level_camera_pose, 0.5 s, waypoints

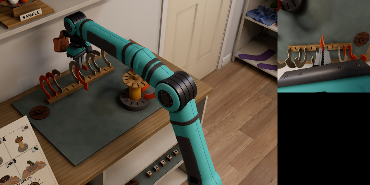R -237 1005 1339, 1 100 -1, -58 0 -81, 3. Base. Camera 1176, 2 65 76, 100 -3 0
R441751585501600499442500419003 B500500500

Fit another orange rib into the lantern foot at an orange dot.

R475750579502600499464500407000
